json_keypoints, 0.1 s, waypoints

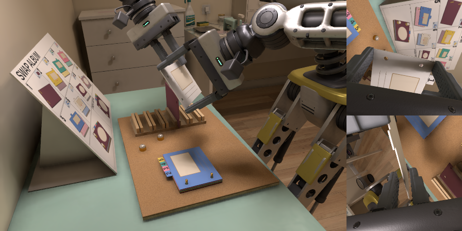R 480 79 222, -41 40 -82, 70 -44 -56, 19. L 506 168 200, 70 -44 -56, 41 -40 82, 94. Base. Camera 651 676 404, -23 -86 -45, -96 28 -5
{"right": {"points": [529.7, 31.2, 320.5, 466.5, 87.4, 233.2, 493.8, 70.3, 211.2]}, "left": {"points": [421.6, 220.7, 267.6, 529.0, 145.5, 246.7, 482.3, 190.8, 153.4]}, "base": [0.0, 0.0, 0.000]}

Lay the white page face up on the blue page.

{"right": {"points": [539.3, 17.1, 337.1, 476.1, 73.5, 249.9, 503.4, 56.4, 227.8]}, "left": {"points": [423.7, 221.0, 265.7, 530.1, 148.8, 237.1, 480.4, 191.8, 150.4]}}
